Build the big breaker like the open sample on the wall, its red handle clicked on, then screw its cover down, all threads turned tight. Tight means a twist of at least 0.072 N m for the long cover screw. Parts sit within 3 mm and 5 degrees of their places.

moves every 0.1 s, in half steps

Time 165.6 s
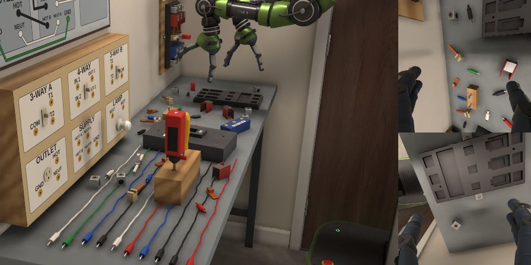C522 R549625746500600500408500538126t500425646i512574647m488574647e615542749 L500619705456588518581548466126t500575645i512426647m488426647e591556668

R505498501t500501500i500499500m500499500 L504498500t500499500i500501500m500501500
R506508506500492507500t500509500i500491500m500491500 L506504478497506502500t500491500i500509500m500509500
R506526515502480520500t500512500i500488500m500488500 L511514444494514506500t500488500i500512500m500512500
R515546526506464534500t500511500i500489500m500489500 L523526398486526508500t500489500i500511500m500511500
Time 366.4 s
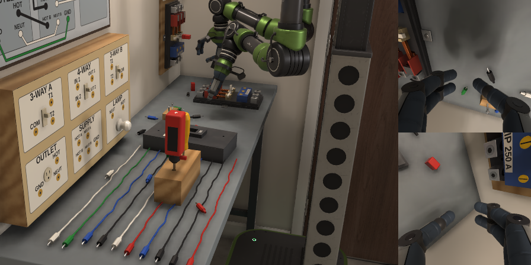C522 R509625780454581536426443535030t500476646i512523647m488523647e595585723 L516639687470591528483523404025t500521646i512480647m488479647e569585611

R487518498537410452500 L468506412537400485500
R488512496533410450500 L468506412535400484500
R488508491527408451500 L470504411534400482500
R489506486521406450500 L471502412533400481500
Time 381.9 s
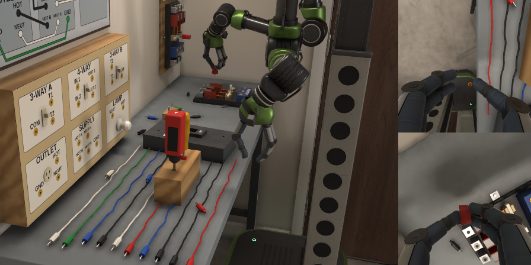C522 R522631762513598512580496441009t500488643i512514646m488513646e611583719 L541634549499600495407501537025t500521646i512480647m488479647e567584631

R566472369499448498500
R565486370499448498500
R561500380497452499500
R546524410497464499500
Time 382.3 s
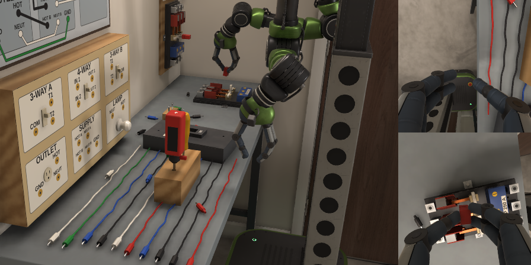C522 R533628740510598516594496466009t500488643i512514646m488513646e630577724 L541634549499600495407501537025t500521646i512480647m488479647e567584631

R528540446497478499500
R512538474
R504524491
hold
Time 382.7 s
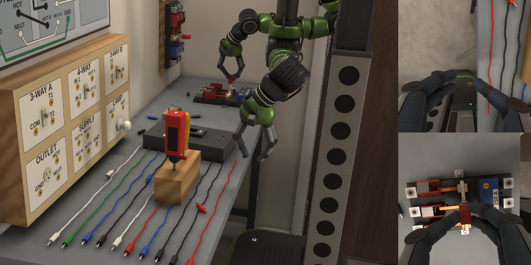C522 R536633733509598516597495475009t500488643i512514646m488513646e634575729 L542634549499600495407501537025t500521646i512480647m488479647e567584631

hold
hold
hold
R500500500500498500500
R502500499502496499500
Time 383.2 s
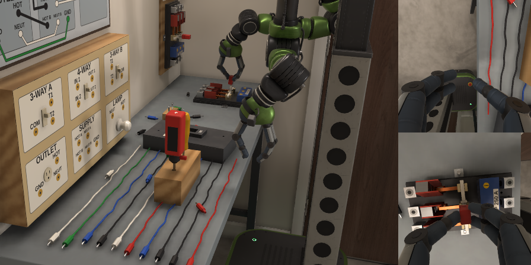C522 R536633733509598516597495476009t500488643i512514646m488513646e634575728 L541634549499600495407501537025t500521646i512480647m488479647e567584631

hold
R502504499502496499500t500530483m500471484
R500508500
R500510500
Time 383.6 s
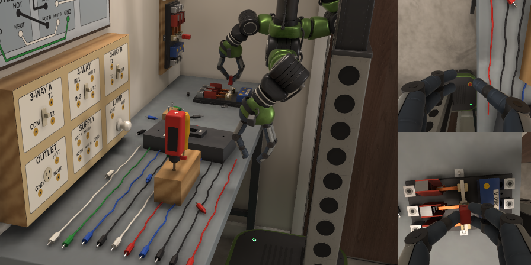C522 R536634733509598517597495478009t500487644i512514646m488513646e634575729 L541634549499600495407501537025t500521646i512480647m488479647e567584631

R500510500
R500510500
R500500500
hold
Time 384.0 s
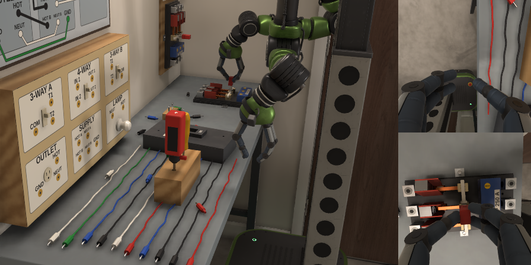C522 R536634733509598517597495478009t500487644i512514646m488513646e634575729 L542634549499600495407501537025t500521646i512480647m488479647e567584631

hold
R501500502
hold
hold
hold
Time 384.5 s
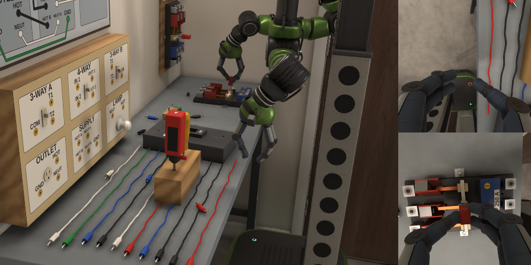C522 R536634733509598517597495478009t500487644i512514646m488513646e634575729 L541634549499600495407501537025t500521646i512480647m488479647e567584631

R500502500
R500504500
R500506500
R501508502
hold
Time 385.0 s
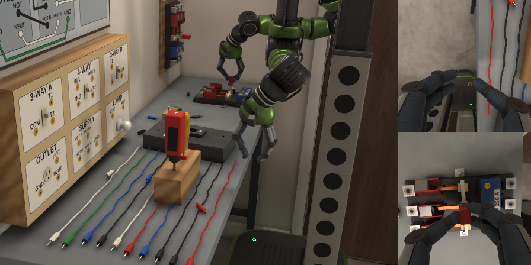C522 R536635733509598517597495478009t500487644i512514646m488513646e634575729 L542634549499600495407501537025t500521646i512480647m488479647e567584631

R501506502
R500504500
R503502501
R501502502
R503500501
R499500498
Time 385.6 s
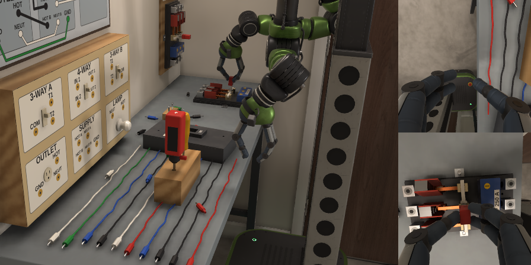C522 R536634733509598517597495478009t500487644i512514646m488513646e634575729 L541634549499600495407501537025t500521646i512480647m488479647e567584631

hold
R497498499
Rt500529484i500472485
R499500503
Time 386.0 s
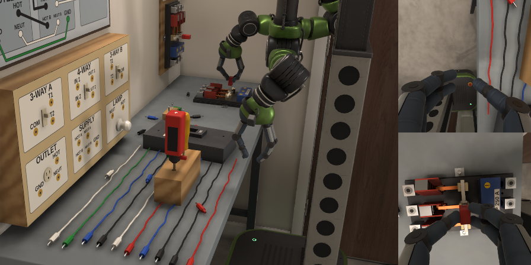C522 R536634733509598517597495478009t500487644i512514646m488513646e634575729 L541634549499600495407501537025t500521646i512480647m488479647e567584631

R499504503
R501506502
R500508500
hold
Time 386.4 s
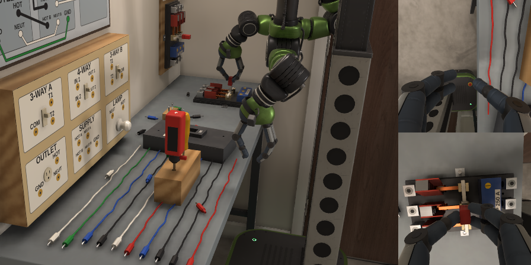C522 R536634733509598517597495478009t500487644i512514646m488513646e634575729 L542634549499600495407501537025t500521646i512480647m488479647e567584631

R503508501
R501506502
R502504503
R502502503
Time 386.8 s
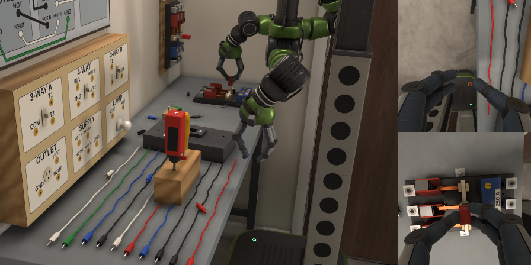C522 R536635733509598517597495478009t500487644i512514646m488512646e634575729 L542634549499600495407501537025t500521646i512480647m488479647e567584631

R505500504
R507500503
hold
R504500500
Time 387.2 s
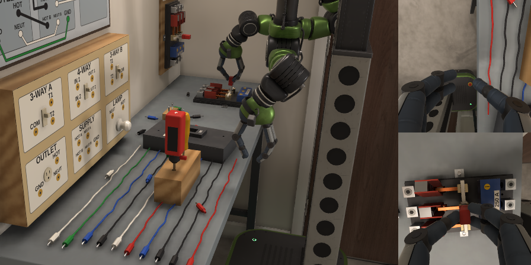C522 R536634733509598517597495478009t500487644i512513646m488512646e634575728 L541634549499600495407501537025t500521646i512480647m488479647e567584631

R503500498
hold
R502504499
R500506500
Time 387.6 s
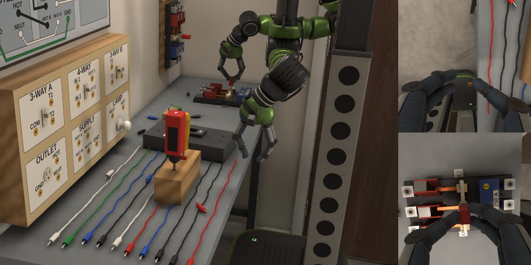C522 R537634733509598517597495478009t500487644i512513646m488512646e635575729 L541634549499600495407501537025t500521646i512480647m488479647e567584631

R500508500
hold
hold
hold
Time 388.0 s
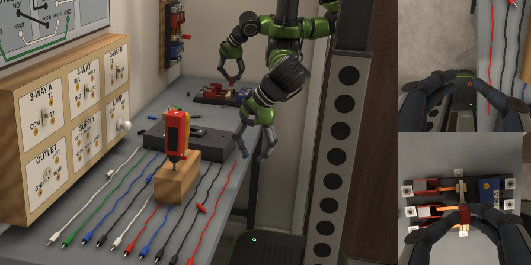C522 R537635733509598517597495478009t500487644i512513646m488512646e634575729 L542634549499600495407501537025t500521646i512480647m488479647e567584631

hold
hold
R499506503
hold
R501508502
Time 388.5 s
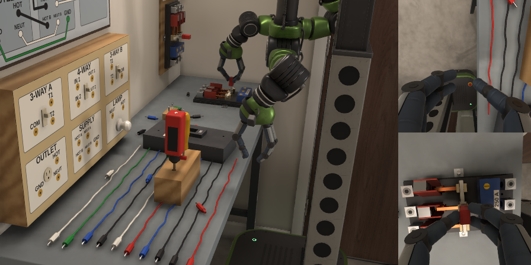C522 R537635733509598517597495478009t500487644i512513646m488512646e634575729 L542634549499600495407501537025t500521646i512480647m488479647e567584631

R501510502
R501512502499500498500
R501512502
R501514502
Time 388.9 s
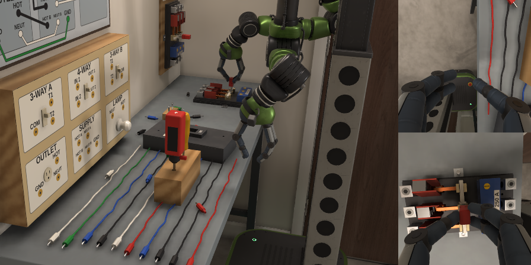C522 R537635733509598516597494478009t500487644i512513645m488512646e634575728 L542634549499600495407501537025t500521646i512480647m488479647e567584631

R501514502499500498500
R501516502
R501516502498500497500
R501518502
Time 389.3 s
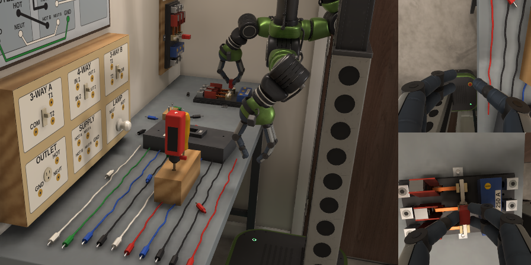C522 R537637733510598516597493478009t500486644i512513645m488512646e634575728 L541634549499600495407501537025t500521646i512480647m488479647e567584631

R501512502
R503518501
R503522501
R503524501t500533479i500475487m500474486
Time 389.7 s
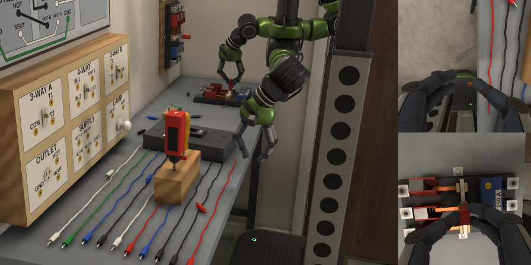C522 R537638733510598516597493478009t500487644i512513645m488512645e633576728 L542634549499600495407501537025t500521646i512480647m488479647e567584631

R502526503501500497500
R504528502
R504528502
R505530501501500497500
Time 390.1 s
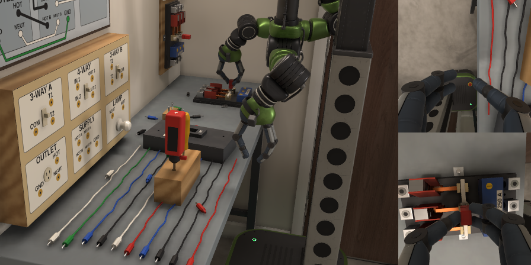C522 R536638733511598516597493478009t500489643i512515645m488514645e633576728 L542634549499600495407501537025t500521646i512480647m488479647e567584631

R507532503500500496500t500530481i500473488m500473487
R507534503
R507534503499502494500
R505534504498502492500
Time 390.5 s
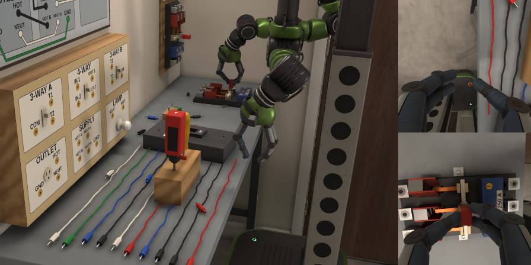C522 R536638733512598516597492478009t500489642i512515645m488514645e632576728 L542634549499600495407501537025t500521646i512480647m488479647e567584631

R505534504497502490500
R505534504497500490500
R508534505497500490500
R498502504501500502500
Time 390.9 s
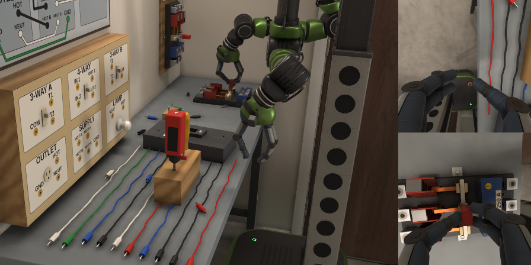C522 R536638733516598515597487478009t500490641i512516645m488515645e630577727 L542634549499600495407501537025t500521646i512480647m488479647e567584631

hold
hold
R499504503
hold
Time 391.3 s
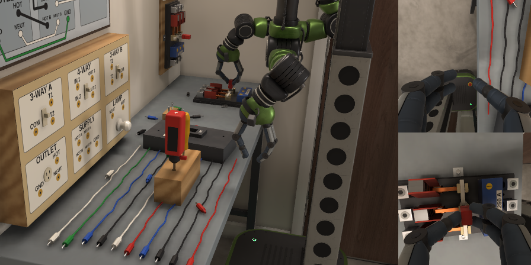C522 R536638733514598516597489478009t500489642i512516645m488515645e631577727 L542634549499600495407501537025t500521646i512480647m488479647e567584631

hold
hold
R500500500500500500500
hold
hold
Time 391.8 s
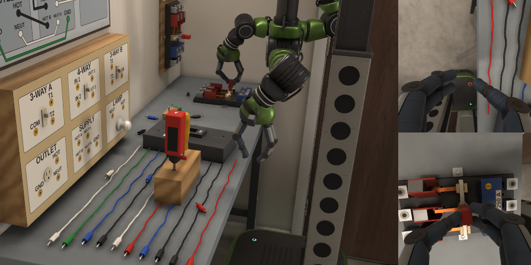C522 R536638733515598516597489478009t500489642i512516646m488515645e631577727 L542634549499600495407501537025t500521646i512480647m488479647e567584631

hold
R500500500
hold
hold
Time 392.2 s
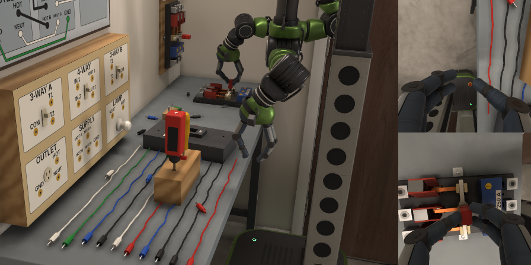C522 R536638733515598516597489478009t500489642i512516646m488514645e631577727 L541634549499600495407501537025t500521646i512480647m488479647e567584631

hold
Rt500527484i500475488m500474488
Rt500513494i500488496m500488496
Rt500499500i500500501m500500501
Rt500498500i500502500m500502500
Rt500498500i500503500m500503500
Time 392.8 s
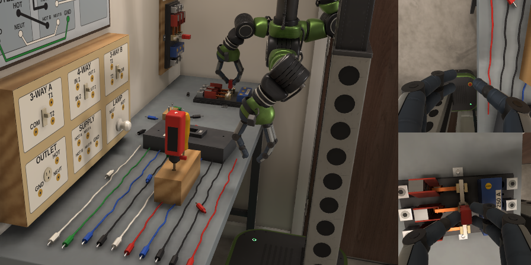C522 R536638733514598516597489478014t500486643i512517646m488516646e631577728 L541634549499600495407501537025t500521646i512480647m488479647e567584631

Rt500497499i500504499m500504499
Rt500489501i500510500m500511500
Rt500484502i500512500m500513500
Rt500486503m500511501
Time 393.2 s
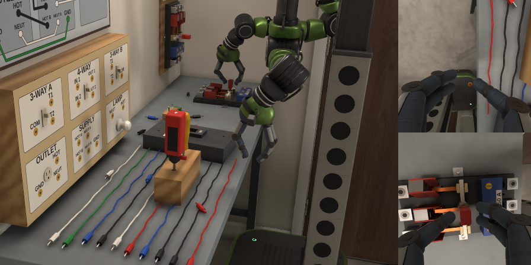C522 R536638733514598516597489478036t500474644i512527646m488527646e631577728 L541634549499600495407501537025t500521646i512480647m488479647e567584631

hold
Rt500496501
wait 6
R501502502
hold
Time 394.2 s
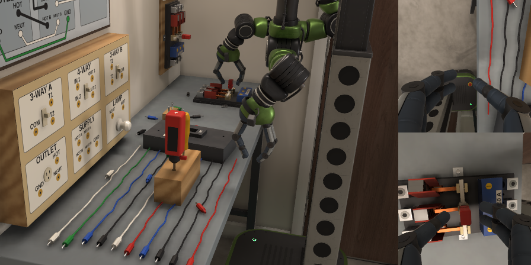C522 R536638733514598516597489478045t500469645i512531646m488531647e631577728 L541634549499600495407501537025t500521646i512480647m488479647e567584631

R499486503
R499464503
R493444509494516506500
R489436516489540513500
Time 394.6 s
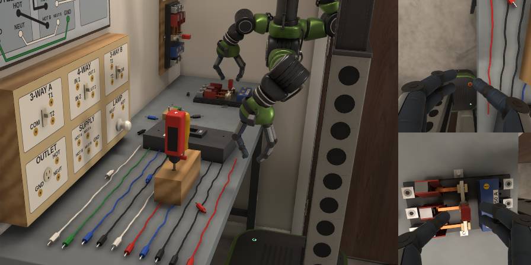C522 R535632734514598514596490474045t500469645i512531646m488531647e631577727 L541634549499600495407501537025t500521646i512480647m488479647e567584631

R481450527482564517500
R476474533479580520500
R471500538475588517500
R470514539473592514500
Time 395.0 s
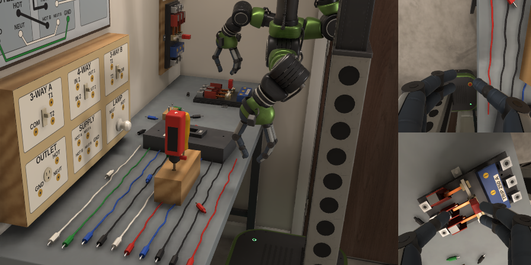C522 R531628739505600497576494436045t500469645i512531646m488531647e628578722 L541634549499600495407501537025t500521646i512480647m488479647e567584631

R468518540470594509500
R470518539467592503500
R470518539467592499500
R470520539465590495500
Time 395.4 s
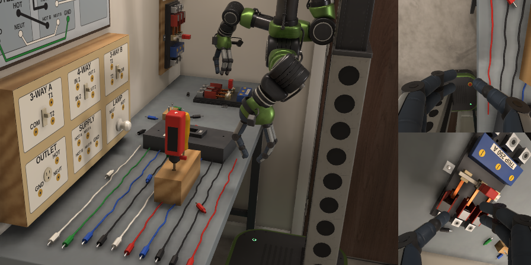C522 R526631745496597477534480408045t500469645i512531646m488531647e618581718 L541634549499600495407501537025t500521646i512480647m488479647e567584631

R470524539462588490500
R471530538460584487500
R477540532466570486500
R484548524474550488500
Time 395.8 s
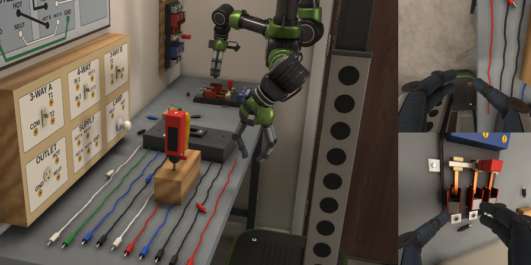C522 R521637750488591460489459409045t500469645i512531646m488531647e604584719 L541634549499600495407501537025t500521646i512480647m488479647e567584631

R491542512486528492500
R496526505493514497500
hold
hold
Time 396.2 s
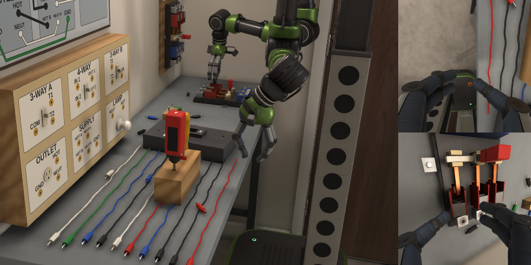C522 R520641751487589457480455413045t500469645i512531646m488531647e600584721 L541634549499600495407501537025t500521646i512480647m488479647e567584631

hold
R503510501501500497500t500501500i500499500m500498500
R503520501500500496500t500505500i500496500m500495500
R503528501500500496500
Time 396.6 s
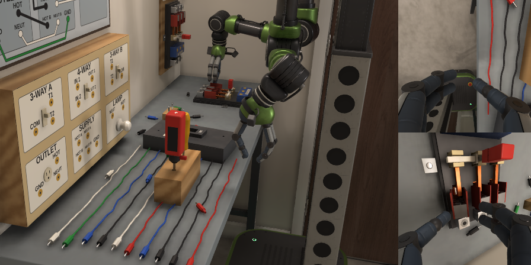C522 R520643751488590457479456413041t500471645i512529646m488528647e600584721 L541634549499600495407501537025t500521646i512480647m488479647e567584631

R502528499t500505500i500496500m500495500
R502520499t500505500i500496500m500495500
Rt500505500i500496500m500495500
Rt500504500i500496500m500495500
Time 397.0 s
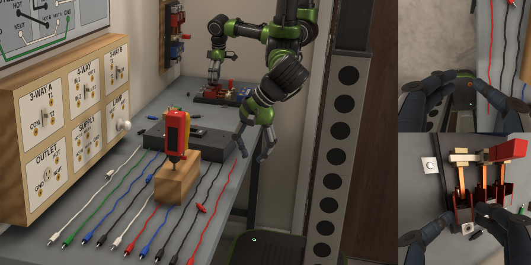C522 R520646751489590457479456413029t500477645i512524646m488522647e600585721 L541634549499600495407501537025t500521646i512480647m488479647e567584631

Rt500504500i500496500m500495500
Rt500505500i500496501m500495500
Rt500499500i500496501m500499500
Rt500499500i500496501
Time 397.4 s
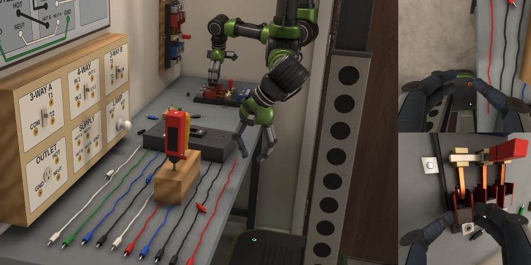C522 R520646751489590457479456413026t500478646i512521647m488520647e600585721 L541634549499600495407501537025t500521646i512480647m488479647e567584631

Rt500501500i500499500m500498500
R501490502t500506499i500498499m500496499
R501480502t500509497i500496498m500494498
R501462502t500511496i500494497m500492497
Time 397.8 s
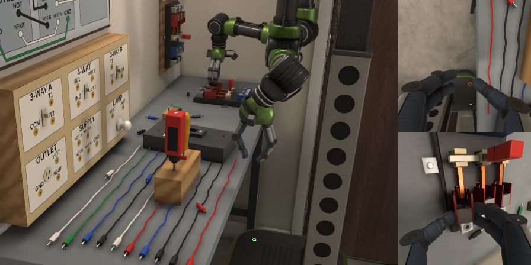C522 R520644751489590457479456413023t500480645i512520647m488519647e600585721 L541634549499600495407501537025t500521646i512480647m488479647e567584631

R502452499
R502460499i500493498
Rt500508498
hold
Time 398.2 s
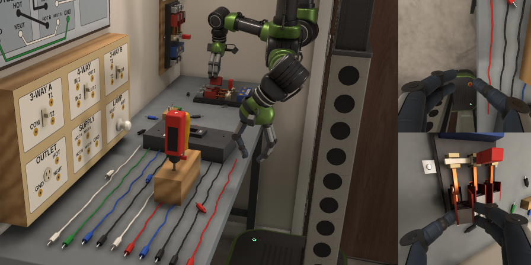C522 R520639751488590457479456413023t500480645i512520646m488519647e600585721 L541634549499600495407501537025t500521646i512480647m488479647e567584631

hold
hold
R503480501502500499500
R502462499506500499500
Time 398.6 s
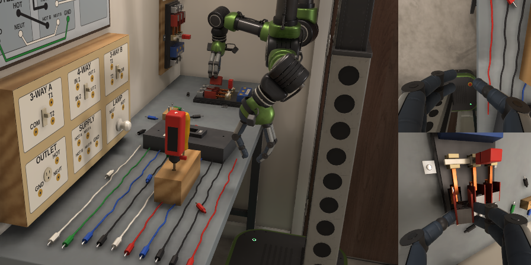C522 R520637751489590458478456413023t500480645i512520646m488519646e600585721 L541634549499600495407501537025t500521646i512480647m488479647e567584631

R500450493522498494500
R501458486540498490500
R499498482551496488500
R499540482549496492500
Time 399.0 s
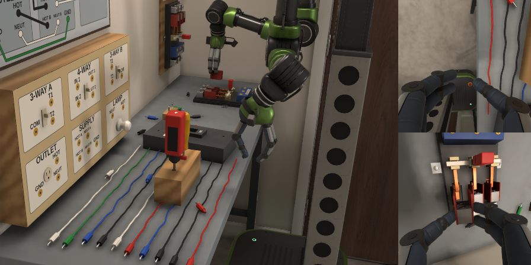C522 R520633750494597478478477405023t500480645i512520646m488519646e601584722 L541634549499600495407501537025t500521646i512480647m488479647e567584631

R500564488534498494500
R501564495
R502542499
hold
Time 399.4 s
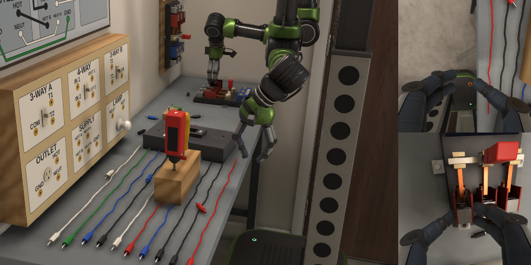C522 R520643749496599489478488403023t500480645i512520646m488519646e603584723 L541634549499600495407501537025t500521646i512480647m488479647e567584631

hold
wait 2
R500500500502500499500
R497500499505500497500
hold
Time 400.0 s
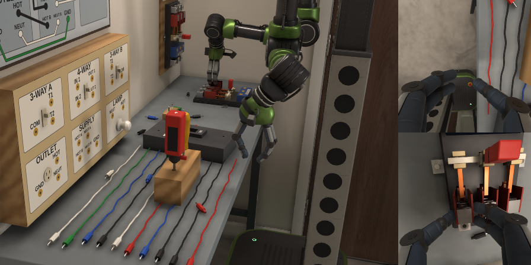C522 R520643749497599489478489403023t500480645i512520646m488519646e602584723 L541634549499600495407501537025t500521646i512480647m488479647e567584631

R497504499
R500506500502500499500
R503510501
R503510501
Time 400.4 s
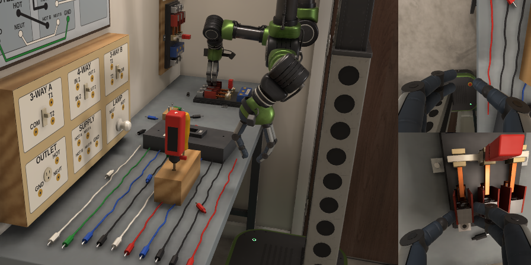C522 R519644749498600491478491403023t500480645i512520646m488519646e602584723 L541634549499600495407501537025t500521646i512480647m488479647e567584631

R503510501
R502510499
R500508500
R500506500
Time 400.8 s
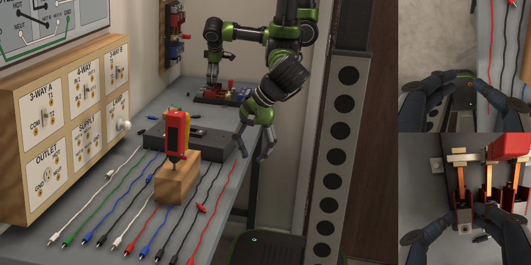C522 R519646749498600491478491403023t500479645i512519646m488519646e602584723 L541634549499600495407501537025t500521646i512480647m488479647e567584631

hold
hold
R502502499
R502498499
hold
